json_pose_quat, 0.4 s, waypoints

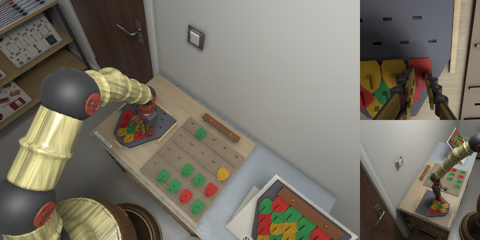R 532 175 53, -12 0 -99, 0 -100 0, 20. Base. Camera 284 -223 1042, 36 29 -89, 65 -76 2
{"arm": {"position": [0.532, 0.175, 0.053], "rotation": [0.002, 0.998, 0.002, -0.062], "gripper": 0.020}, "base": [0.000, 0.000, 0.000]}

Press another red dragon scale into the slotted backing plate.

{"arm": {"position": [0.542, 0.163, 0.074], "rotation": [0.002, 0.998, 0.002, -0.063]}}
